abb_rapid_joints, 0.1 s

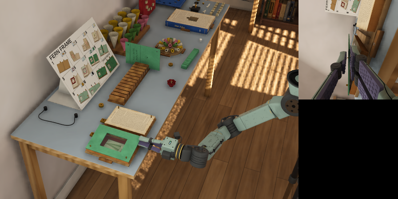R joints 9 42 -77 108 -43 -84 -32, 781 337 49, 100 1 1, 1 -18 -98, 7. Torso joints 603. Base. Camera 330 1406 1220, 29 -72 -63, -92 -38 1
MoveAbsJ [9.0,42.2,-77.3,107.7,-43.2,-83.9,-32.0], vmax, fine, tool0;
g_MoveTo 7.3;
Set_torso [602.9];
Set_base [0.0,0.0,0.0];

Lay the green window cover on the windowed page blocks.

MoveAbsJ [9.4,41.9,-78.7,111.3,-43.6,-86.9,-33.6], vmax, fine, tool0;
g_MoveTo 12.1;
Set_base [0.2,-0.2,0.0];
